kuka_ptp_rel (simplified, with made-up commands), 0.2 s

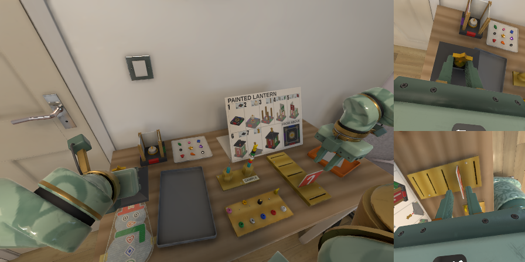R joints 84 125 -83 120 -114 94 -107, 226 -568 137, 0 -1 -100, -96 26 0, 26. L joints 121 17 -107 130 79 -92 134, 461 -4 199, 67 -20 -71, -29 -96 0, 24. Torso joints 253. Base. Head -32 38. Camera 176 -46 520, 67 -42 -62, -53 -85 0

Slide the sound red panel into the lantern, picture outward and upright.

R: PTP_REL {A1 -0.02, A2 -0.32, A3 -0.94, A4 0.39, A5 -0.20, A6 -0.89, A7 0.81}
L: PTP_REL {A1 -0.04, A2 0.08, A3 -0.01, A4 0.01, A5 -0.06, A6 0.05, A7 -0.07}
L: GRIP(0.0)
